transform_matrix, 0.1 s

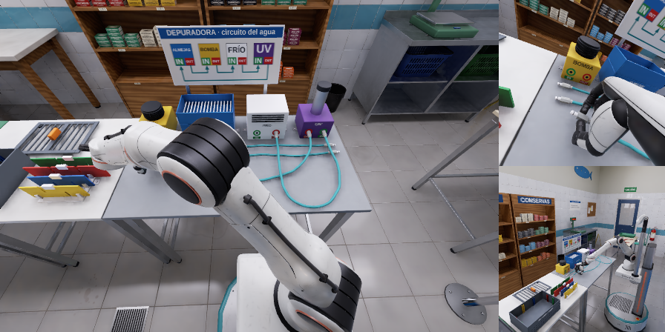R 546 550 37, 7 19 -98, 96 -28 2, 4, tips 24 48 154, 26 82 157, 9 64 90, -14 61 80, -31 59 72. Base. Head -2 52. Camera 16 157 688, 62 -2 -79, -3 -100 0
matrix: 0.272 0.959 0.075 0.546 0.941 -0.281 0.186 0.550 0.199 0.020 -0.980 0.037; gripper: 0.004; thumb: 0.024 0.048 0.154; index: 0.026 0.082 0.157; middle: 0.009 0.064 0.090; ring: -0.014 0.061 0.080; little: -0.031 0.059 0.072
base: 0.000 0.000 0.000
head: -0.035 0.907

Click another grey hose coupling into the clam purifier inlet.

matrix: 0.383 0.911 0.151 0.542 0.880 -0.410 0.241 0.528 0.282 0.041 -0.959 0.062; gripper: 0.000; thumb: 0.026 0.057 0.151; index: 0.028 0.072 0.152; middle: 0.009 0.064 0.089; ring: -0.015 0.061 0.079; little: -0.030 0.059 0.072
head: -0.033 0.908
